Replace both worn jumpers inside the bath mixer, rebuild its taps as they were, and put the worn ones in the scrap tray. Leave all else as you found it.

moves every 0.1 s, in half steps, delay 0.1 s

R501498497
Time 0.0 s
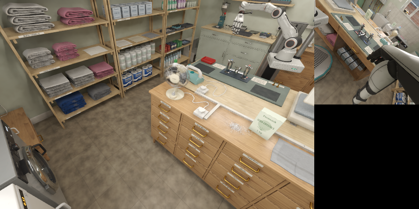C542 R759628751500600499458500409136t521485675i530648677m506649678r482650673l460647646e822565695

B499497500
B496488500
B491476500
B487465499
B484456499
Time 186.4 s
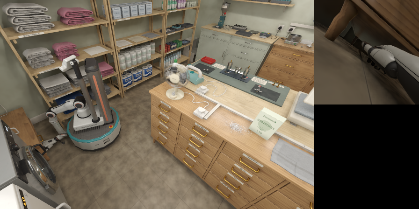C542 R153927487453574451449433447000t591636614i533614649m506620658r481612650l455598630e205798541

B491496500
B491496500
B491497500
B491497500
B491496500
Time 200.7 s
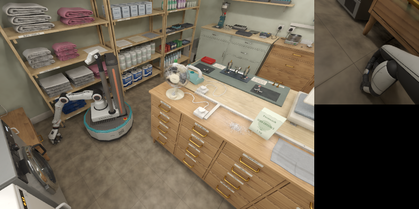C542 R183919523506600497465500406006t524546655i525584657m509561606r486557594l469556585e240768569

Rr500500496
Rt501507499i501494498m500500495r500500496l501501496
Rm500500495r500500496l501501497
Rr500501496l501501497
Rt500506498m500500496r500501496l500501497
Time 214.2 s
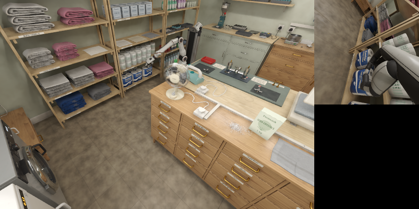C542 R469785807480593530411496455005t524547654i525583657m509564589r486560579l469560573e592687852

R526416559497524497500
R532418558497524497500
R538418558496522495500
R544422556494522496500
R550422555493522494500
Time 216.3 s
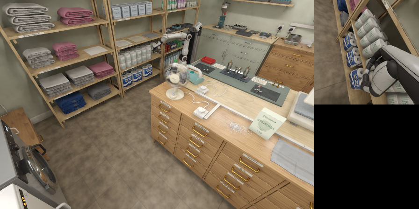C542 R499738837500598518400500499005t524547654i525583657m509564589r486560579l469560573e628680871

R500472500e500472500
R500466500e500464500
R500460500e500460500
R500454500e500460500
R500448500e500460500
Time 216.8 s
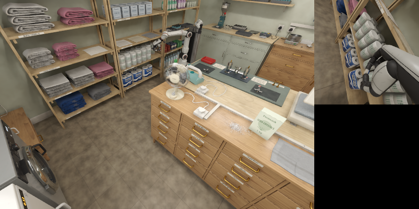C542 R499728837500598518400500499005t524547654i525583657m509564589r486560579l469560573e628671871

R501452502e500460500
R501454502498502501500e500458500
R500460500e500460500
R500460500500500500500e500460500
R500460500e500460500
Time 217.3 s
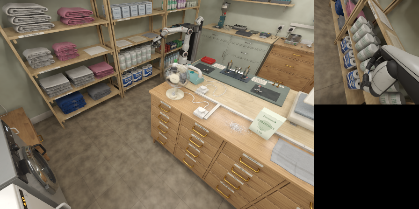C542 R499716837500598517400500500005t524547654i525583657m509564589r486560579l469560573e628660871

R500458500e500460500
R500460500e500460500
R500460500e500460500
R500460500e500460500
R501460502e503460501
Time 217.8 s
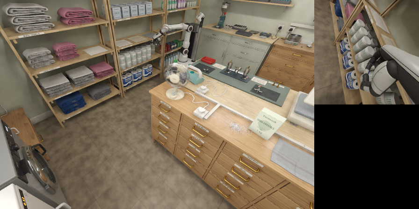C542 R499705837500598518400500500005t524547654i525583657m509564589r486560579l469560573e628649871

R501460502e503460501
R500456500e500458500
R500460500e500460500
R500462500e500460500
R501458502e500460500
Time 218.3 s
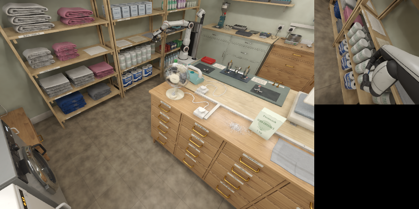C542 R499694837500598518400500500005t524547654i525583657m509564589r486560579l469560573e628638871

R503456501e503460501
R502458499e503460501
R500460500e500460500
R500462500e500460500
R500458500e500460500
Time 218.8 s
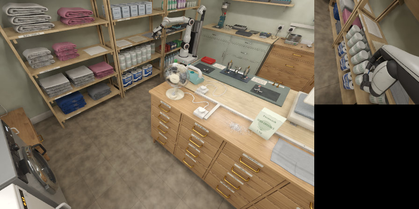C542 R499683837500598518400500500005t524547654i525583657m509564589r486560579l469560573e628627871

R500456500e500458500
R501456502e500458500
R501462502e500460500
R500458500e500460500
R500460500e500460500
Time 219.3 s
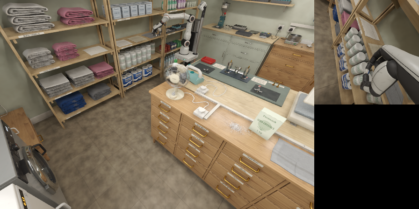C542 R499671837500598518400501500005t524547654i525583657m509564589r486560579l469560573e628616871

R500458500e502458499
R501460502e503458501
R501456502e503458501
R502458499e500458500
R502456499e500458500
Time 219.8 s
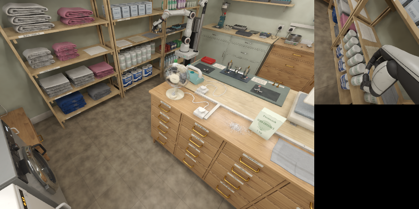C542 R499660838500598518400500500005t524547654i525583657m509564589r486560579l469560573e628604871

R500458500e500458500
R501456502e500458500
R501458502e500460500
R500460500e500460500
R500462500e500460500
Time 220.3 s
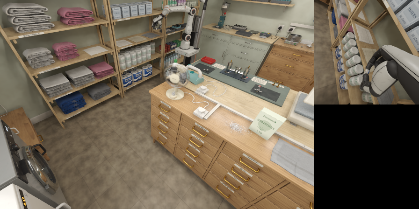C542 R499648837500598518400500500005t524547654i525583657m509564589r486560579l469560573e628593871

R500464500e500460500
R501468502e503460501
R501476502e503468501
R502482499e503480501
R502490499t502506497i501494497r500501500e500490500
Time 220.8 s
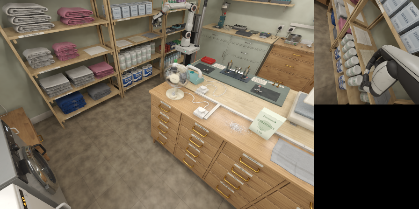C542 R499640838500598518400500500005t524547654i525583657m509564589r486560579l469560573e628582871

hold
hold
hold
B500503502
B500510506
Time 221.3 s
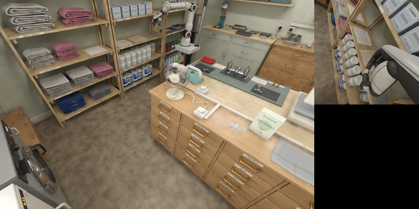C542 R499640837500598518400501500005t525547654i525583656m509564589r486561580l469560573e628581871

R502496499 B501521512
B502532518
B503542523
B503549528
B503556532
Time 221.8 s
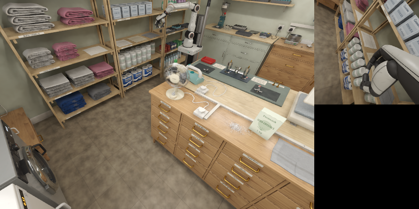C542 R513640817500598517400501493005t525547654i525583656m509564589r486561580l469560573e637581861

B502560534
B502564537
B503566539
B503567539
B503563536
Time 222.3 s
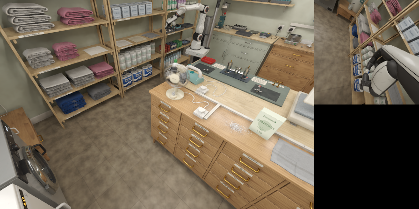C542 R547639776497598518402501480005t525547654i525583656m509564589r486561580l469560573e663581837

Rt500505498 B502561535
B502556533
B502550529
B503542524
B502533519
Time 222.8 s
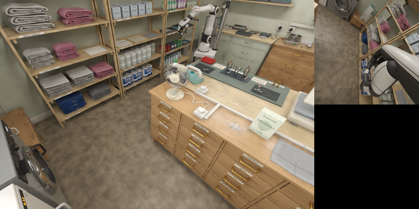C542 R582639745494598517405500468005t525547654i525583656m509564589r486561580l469560573e691581819

B502523514
B501513508
B501505502
B502505500
B505510500
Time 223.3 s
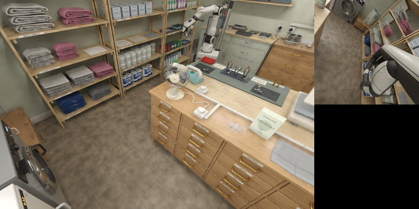C542 R593639737494598517407500464005t525547654i525583656m509564589r486561580l469560573e701581813

B508518500
B510525500
B513530500
B515535500
B518540500
